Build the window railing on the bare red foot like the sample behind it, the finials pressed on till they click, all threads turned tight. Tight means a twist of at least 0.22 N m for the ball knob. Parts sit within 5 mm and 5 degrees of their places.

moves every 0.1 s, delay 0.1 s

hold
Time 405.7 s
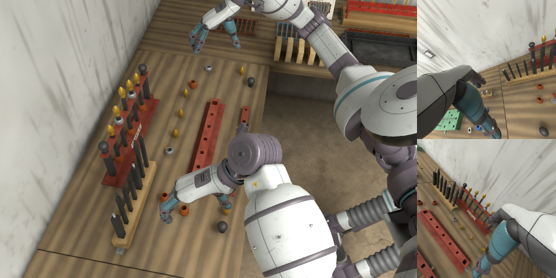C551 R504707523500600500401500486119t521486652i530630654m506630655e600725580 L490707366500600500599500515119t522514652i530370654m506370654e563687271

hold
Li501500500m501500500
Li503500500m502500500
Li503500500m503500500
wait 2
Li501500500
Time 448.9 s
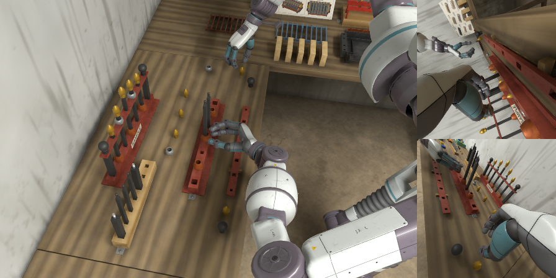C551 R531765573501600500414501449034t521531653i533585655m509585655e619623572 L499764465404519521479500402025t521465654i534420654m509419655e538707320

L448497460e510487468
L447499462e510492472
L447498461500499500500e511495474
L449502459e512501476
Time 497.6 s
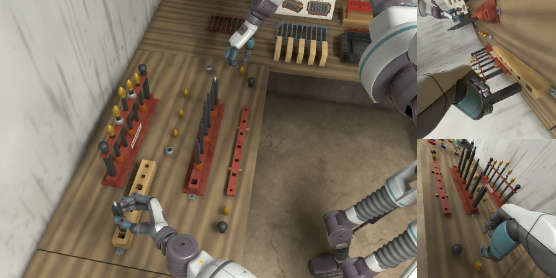C551 R531765573501600500414501449034t521531653i533585655m509585655e619623572 L437751390404519519480499402015t522460653i533425655m509425654e566717281

L544497537500501500500
L549499542
L549500542500501499500e490478501
L550502542e488481505
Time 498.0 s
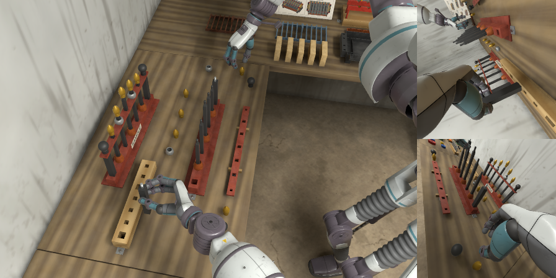C551 R531765573501600500414501449034t521531653i533585655m509585655e619623572 L456751407404520520480500402015t522460653i533425655m509425654e564709280

L550501542e487486508
L550502543500502499500t500481494e485492513
L547500542e484494516
L540499539e484498519
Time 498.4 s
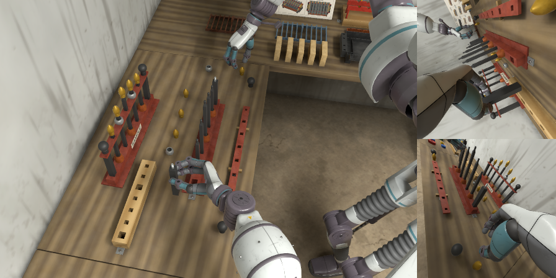C551 R531765573501600500414501449034t521531653i533585655m509585655e619623572 L477752425404520521478500402015t522460653i533425655m509425654e558705285

L532502533e486502519
L520507522500501500500e491507514
L511511512
L504508503
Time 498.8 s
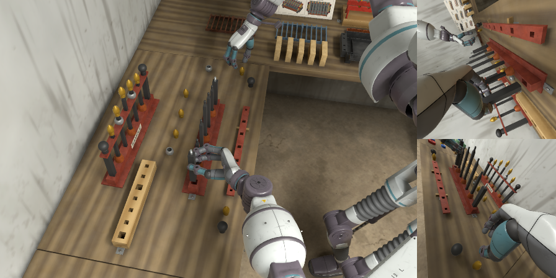C551 R531765573501600500414501449034t521531653i533585655m509585655e619623572 L487755435405521522478500402015t522460653i533425655m509425654e554707291

hold
hold
hold
hold
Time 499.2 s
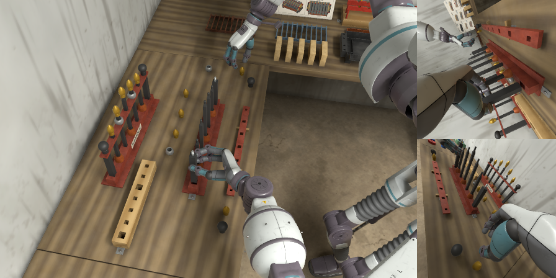C551 R531765573501600500414501449034t521531653i533585655m509585655e619623572 L487756435405521522478500403015t522460653i533425655m509425654e554708291

L500500501499499500500
L500501501498499501500t499481494
L501503501
L501505500
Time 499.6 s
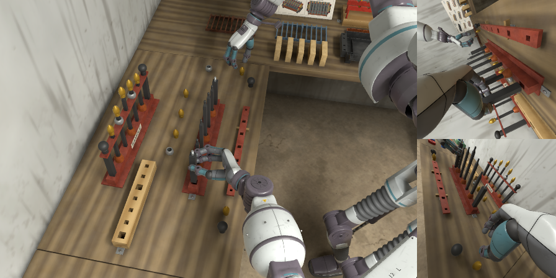C551 R531765573501600500414501449034t521531653i533585655m509585655e619623572 L487756435404520521478498402015t521460653i533425655m509425654e553708292

L501505500
L500504500
L500505500
L500505500
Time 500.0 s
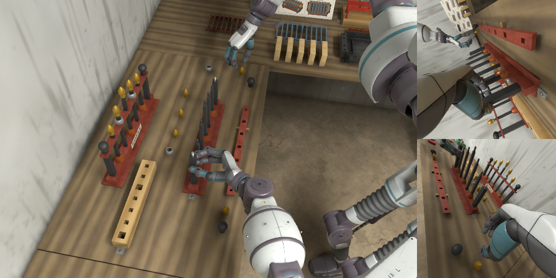C551 R531765573501600500414501449034t521531653i533585655m509585655e619623572 L487759435404520521478498402015t522460653i533425655m509425654e554710292

L501505500
L501505500
L501505500
L500504500
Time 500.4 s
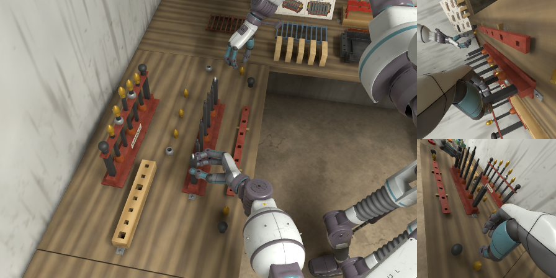C551 R531765573501600500414501449034t521531653i533585655m509585655e619623572 L487761435404520521478498402015t521460653i533425655m509425654e555712293

L500505500
L500505500
L500505500
L501504500e500501501
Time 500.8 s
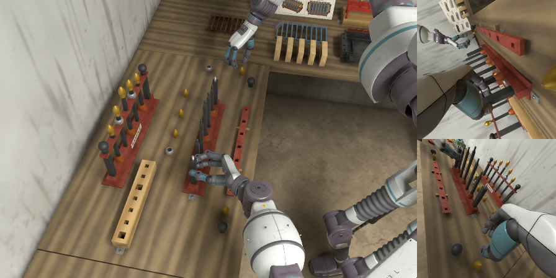C551 R531765573501600500414501449034t521531653i533585655m509585655e619623572 L487764435404520521478498402015t521460653i533425655m509425654e555715293

L501503500
hold
hold
Lt498481494
R500500497500501500500t500501500i500499500 Lt498486496i499508498m500507498
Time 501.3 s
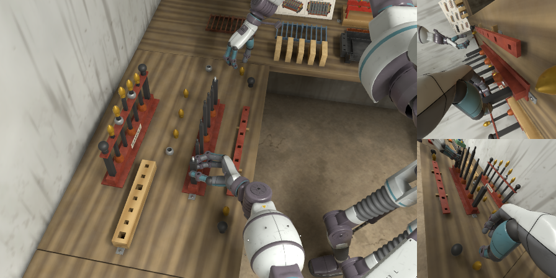C551 R531765573501600500414501449034t521531653i533585655m509585655e619623572 L487765435404520521478498402015t521460653i533425655m509425654e555715293

R502503483500506500500 Lt500495499i500503499m500502499
R503507466500513500500 Lt500501500i500499500m500500499
R504510449500519500500 L501500499m500499500
R505511438500523500500 Li500499500
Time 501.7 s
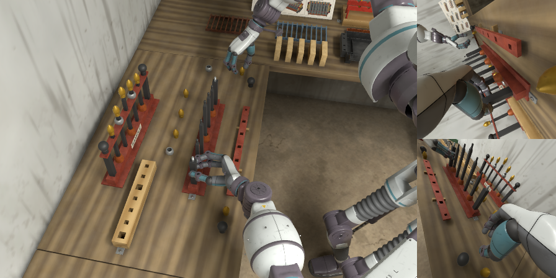C551 R532768560501600500407501464032t522532653i533584655m509585655e622623572 L487765435404520521478498402018t522462653i533424655m509424654e555715293

R507513433500524500500 Lt500500499i500499500m500499500
R506514433500524500500e519543518 L503500500t500502500i500497500m500497500
R505514435500524500500e506549518 L513500498t500507500i500492500m500492500
R504512439500522500500 L522501496500499499500t500508500
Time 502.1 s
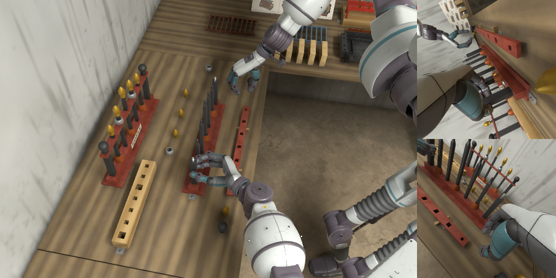C551 R534773532501600500400501499032t522532653i533584655m509585655e629639579 L489765435404520521478498402024t521464653i533420655m509420655e556715292

R503511451500518500500 L522501496502496496500t500505500i500496500
R502509466501513500500 L518501499505492493500t500501500
R502506483501507500500 L514502502508487488500t500499500e501513508
L513503504511483484500e499517513
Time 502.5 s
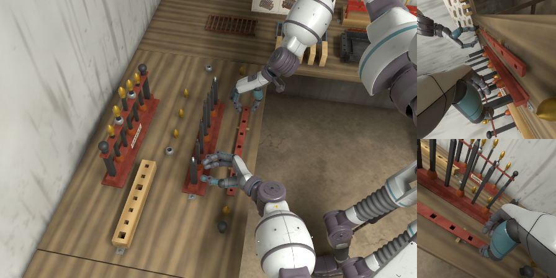C551 R535776516501600500402501519032t522532653i533584655m509585655e623653582 L497766434405529512490506401033t521469653i533416655m509415655e558719292

R500500501 L512502505512481482500e498521517
L512505505513479481500e499525520
L510503504513479481500
L511503504513479481500
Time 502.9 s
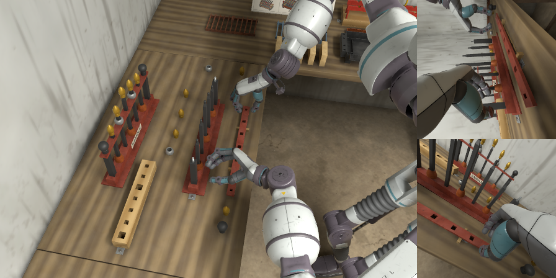C551 R535776517501600500402501519032t522532653i533584655m509585655e623653582 L502768435416554493523523405033t521469653i533416655m509415655e558728300

L512504504513479480500
L511503503513479480500e503525523
L511503503513479481500e503523523
L510504503512479481500e504524524
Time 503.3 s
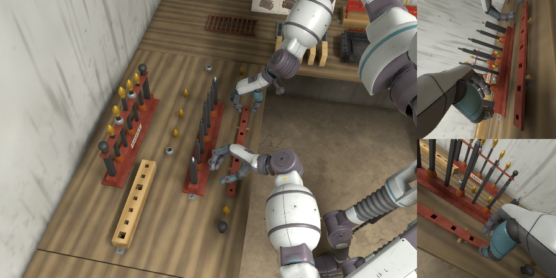C551 R535776517501600500402501519032t522532653i533584655m509585655e623653582 L508771435439578484557528423033t521469653i533416655m509415655e559738309

L509504502512478481500e506525523
L509504502513478481500e508524522
L509505501513479481500e509523520
L509505501512480481500e511523519
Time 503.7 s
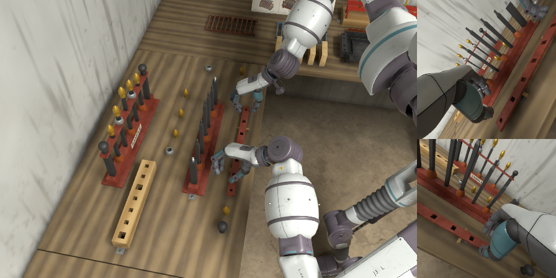C551 R535776517501600500402501519032t522532653i533584655m509585655e623653582 L514773436470594486584520450033t521469653i533416655m509415655e563749318

L509505500512480482500e512522518
L508505500511481483500
L506506500508486487500
L504504500506490491500
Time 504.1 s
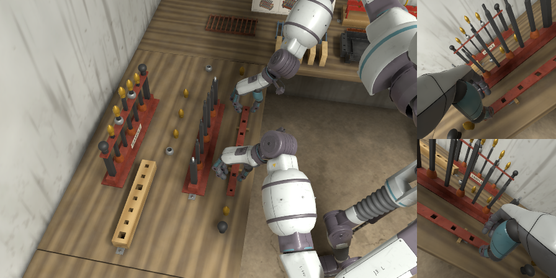C551 R535776517501600500402501519032t522532653i533584655m509585655e623653582 L518776437496600497597503476033t521469653i533416655m509415655e568757324

L502502500503495495500
L501501500
hold
hold
R500511499 L499510500500500501500
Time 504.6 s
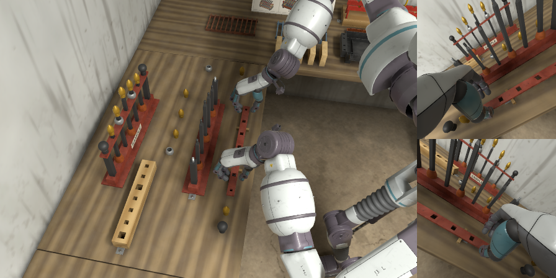C551 R535776517501600500402501519032t522532653i533584655m509585655e623653582 L519776437501600499598499480033t521469653i533416655m509415655e569759325

R499521499499500501500 L499521501
R499525499 L499525500e508506496
R499521501 L499520500e506503496
R500513500 L500512500
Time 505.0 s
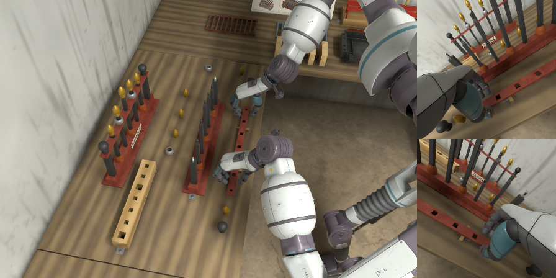C551 R535784516500600499402500519032t522532653i533584655m509585655e619660583 L519784437500600499598500480033t521469653i533416655m509415655e572761324

hold
hold
Rt500502500i500497500m500497500 Lt500499500i500503500m500502500
Rt500505500i500494500m500494500 Lt500495500i500507500m500506500
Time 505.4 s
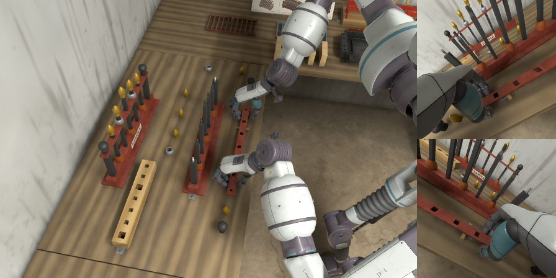C551 R535786516500600499402500519032t522532653i533584655m509585655e619661583 L519786437500600499598500480033t521469653i533416655m509415655e573761324

Rt500505500i500494500
Rt500505500i500497500m500494500 Lt500496500i500502499m500506499
Rt500503499i500497499m500498499 Lt500501500m500502499
Rt501512497i499493498m500495498 Lt500493498i500506498m500503498
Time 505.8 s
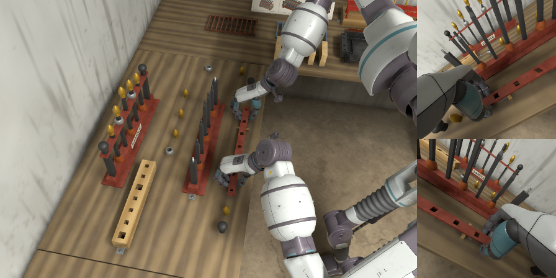C551 R535786516500600499402500519024t522535654i533580655m509580655e619661583 L519786437500600499598500480025t522466653i534420655m509421655e572761324

Rt502519494i499490497m499492496 Lt501485496i499510498m499507497
Rt502521494i499489497m499491496 Lt502479494i498513497m499509497
Rt502522494i499488497m499490496 L500500500m499509497
Lt502479494
Li499511497
Ri498488496
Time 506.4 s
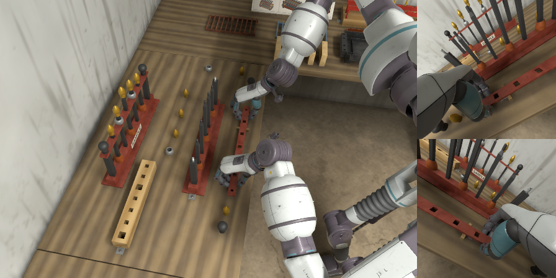C551 R535786516500600499402500519022t522537653i534578655m509579654e619661583 L519786437500600500598500480022t521465653i534423655m509422654e573761324

hold
R500498500 L500498500
R500488500 L500488500
R500476500 L499476500
R499467500 L499466500e485489505
R498462500 L498462500e483487506
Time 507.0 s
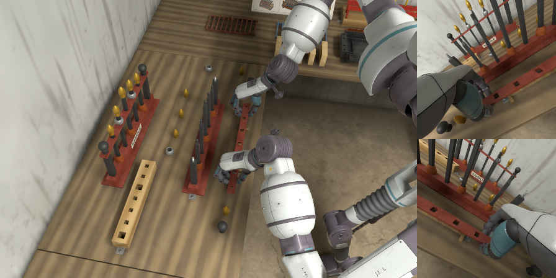C551 R535779517500600499402500519022t522537653i534578655m509579654e622655582 L518778437500600500598500480022t521464653i534423655m509422654e569759325

R494456501 L494456501e479484510
R490451502 L490451502e476481513
R488448503 L488447503e467468509
R487445502 L486445503e457447500
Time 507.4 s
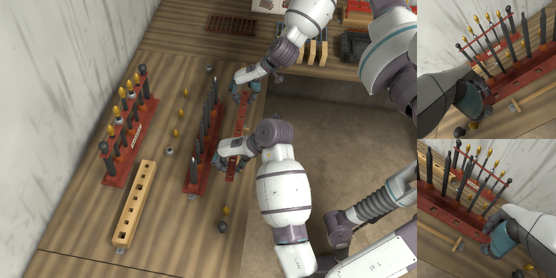C551 R531759517500600499402500519022t522537653i534578655m509579654e629643580 L515759438500600500598500480022t521464653i534423655m509422654e559750329

R486444502 L485443503e453431494
R486445502 L486444503e456424492
R486445503e514476491 L486444503e462420492
R484446503500500500500 L484445503e470426495
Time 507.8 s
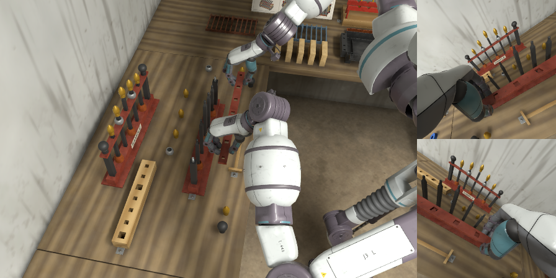C551 R525736519500600500402500519022t522537653i534578655m509579654e635631576 L508736439500600499598500480022t521464653i534423655m509422654e541719326

R474454505 L474454506500501499500e478433498
R464468507 L463467508e485453504
R455487509 L455485509e491476509
R455504509 L456504509e496496510
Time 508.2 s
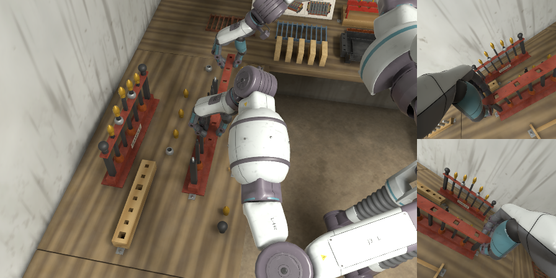C551 R511722521501600500402501519022t522537653i534578655m509579654e630632577 L494721442501600499598499480022t521464653i534423655m509422654e534699327

R469514506 L469514506e499505506
R486516503 L486516503e502509502
R498511500500500501500 L499511500e502508500
hold
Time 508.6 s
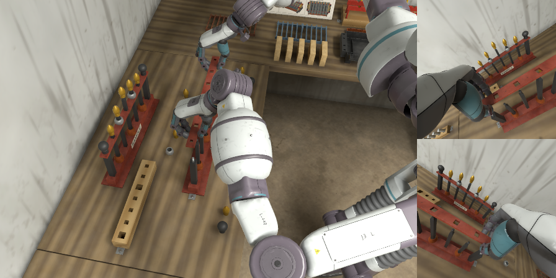C551 R502728523501600499402501520022t522537653i534578655m509579654e622641579 L485727444501600499598499480022t521464653i534423655m509422654e534701329

L502500499
hold
hold
hold
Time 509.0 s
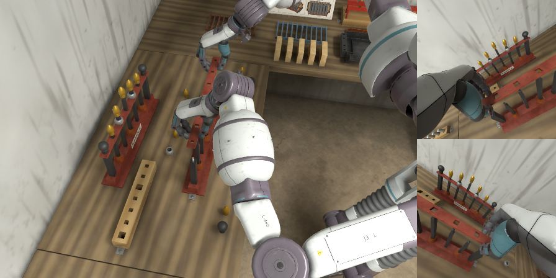C551 R502728523501600499402501520022t522537653i534578655m509579654e622641579 L486727444501600499598499480022t521464653i534423655m509422654e534701329

R501499500 L501499500
R501500500 L501500500
R500503500 L500503500
R500507500 L500507500
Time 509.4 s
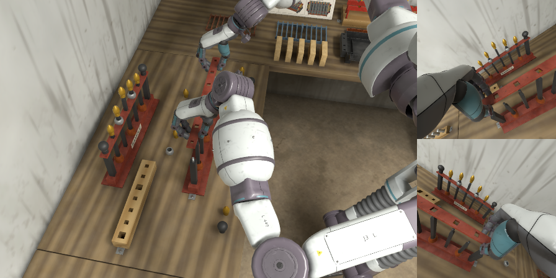C551 R502729523501600499402501520022t522537653i534578655m509579654e622642579 L486728444500600499598499480022t521464653i534423655m509422654e534702329

R500511500 L500511500
R500513500 L500513500
R500514499 L500514500
R501514499 L501515500
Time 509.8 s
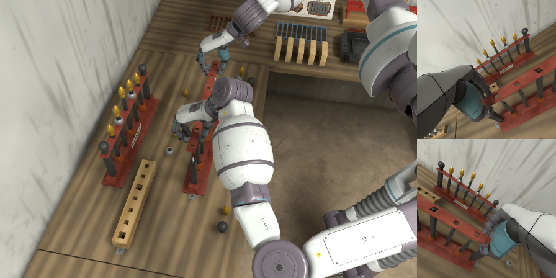C551 R502735523501600499402501520022t522537653i534578655m509579654e620644580 L486734444501600499598499480022t521464653i534423655m509422654e535705329

R501515500 L501515500
R500515500 L501515500e503506498
R500515499 L500515500e502505498
R501514499 L500514500e502506498
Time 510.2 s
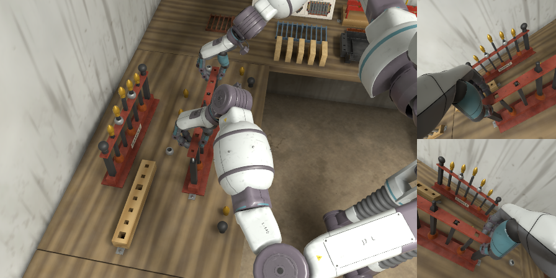C551 R502742523501600499402501520022t522537653i534578655m509579654e618648580 L486741444500600499598499480022t521464653i534423655m509422654e536708328

R501511499 L501511499e502507499
R500505500 L501505499e502503499
R500502500 L501503500e501501500
L500500500
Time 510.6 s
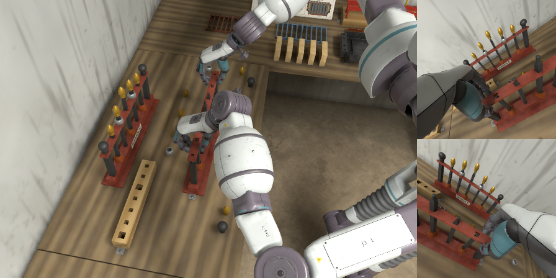C551 R502745523501600499402501520022t522537653i534578655m509579654e617649581 L486744444500600499598499480022t521464653i534423655m509422654e537711328

hold
hold
hold
R501501499 L501501500
R502503499501500501500 L501503499500500501500
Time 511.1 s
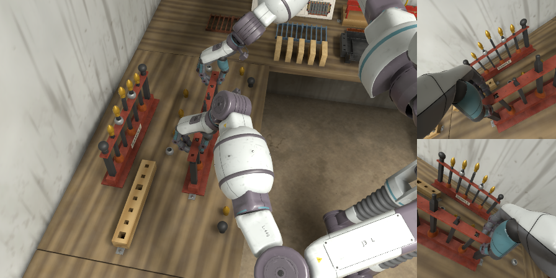C551 R502746523501600499402501520022t522537653i534578655m509579654e617650581 L486745444500600499598499480022t521464653i534423655m509422654e537711328

R502505499 L501505499
R501504500 L501505500
R500504500 L500505500
R500504500 L500504500
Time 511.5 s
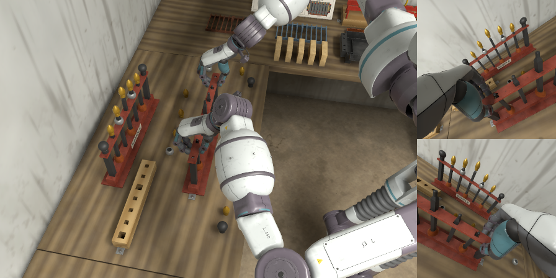C551 R503748523500600500402500520022t522537653i534578655m509579654e617651581 L486747443500600499598500480022t521464653i534423655m509422654e538712327

R500505500 L500504500
R500504500 L501505500
R500504500 L501505500i498512496m500507497
R501504499 L501504499
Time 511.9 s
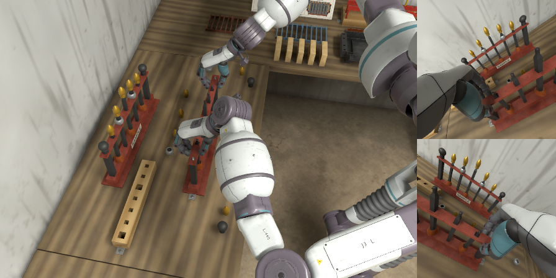C551 R502750523500600500402500520022t522537653i534578655m509579654e616652581 L486750444500600499598500480022t521464653i534423655m509422654e538714327

R501503499 L500502499
hold
R500499500
Rt502522493m500491497
R500500500t502518495i498490497m500493498 L500500500t502483495i498509497m500506498
Rt501507498i499496499m500497499 Lt501493498i499504499m500502499
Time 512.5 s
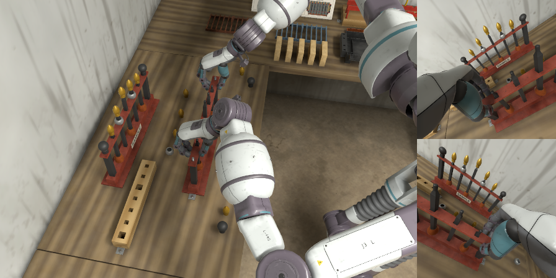C551 R502751523500600500402500520022t522537653i533578655m509579655e616653581 L486751443500600499598500480022t521465653i533423655m510422654e539714327

Rt500499500i500501500m499500500 L501499500t500501500i500499500m500499500
Rm500501500
Ri500501500 L500499500t500501500i500499500m500499500
Rt500499500i500501500m500501500 Lm500499500
R500498500t500498500i500503500m500503500 L500498500t500502500i500498500m500497500
R500489500t500495499i500506499m500505499 L500489500t500504500i500496500m500497500
